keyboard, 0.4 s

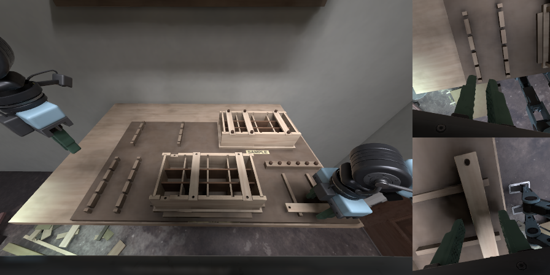R 332 437 149, 0 100 0, -1 0 -100, 48. L -343 261 230, 0 100 0, 91 0 -42, 16. Base. Head 0 45. Camera 1368, 0 71 71, 100 0 0

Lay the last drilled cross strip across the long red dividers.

R> f7
